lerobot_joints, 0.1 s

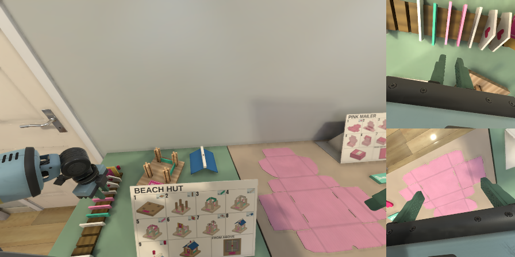R joints 11 80 27 122 92 -112 30, 324 -468 332, 1 -1 -100, 1 100 -1, 110. L joints 99 76 -106 114 78 -68 -44, 381 402 120, 0 -1 -100, 100 9 0, 20. Torso joints 470. Base. Head 5 38. Camera 157 8 663, 79 7 -62, 9 -100 0
{"right_j1.pos": 10.8, "right_j2.pos": 80.2, "right_j3.pos": 27.3, "right_j4.pos": 122.3, "right_j5.pos": 91.8, "right_j6.pos": -111.8, "right_j7.pos": 30.0, "right_grip.pos": 100, "left_j1.pos": 99.5, "left_j2.pos": 75.8, "left_j3.pos": -106.1, "left_j4.pos": 114.2, "left_j5.pos": 77.7, "left_j6.pos": -68.4, "left_j7.pos": -43.9, "left_grip.pos": 18, "t1.pos": 470.4, "forward.pos": 0.0, "left.pos": 0.0, "turn_left.pos": 0.0, "pan.pos": 5.1, "tilt.pos": 38.0}

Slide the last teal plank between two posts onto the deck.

{"right_j1.pos": 10.9, "right_j2.pos": 80.3, "right_j3.pos": 27.2, "right_j4.pos": 122.2, "right_j5.pos": 91.8, "right_j6.pos": -111.7, "right_j7.pos": 30.0, "right_grip.pos": 100, "left_j1.pos": 96.5, "left_j2.pos": 83.6, "left_j3.pos": -107.1, "left_j4.pos": 117.5, "left_j5.pos": 75.0, "left_j6.pos": -65.2, "left_j7.pos": -45.6, "left_grip.pos": 18, "t1.pos": 470.4, "forward.pos": 0.0, "left.pos": 0.0, "turn_left.pos": 0.0, "pan.pos": 5.0, "tilt.pos": 38.0}
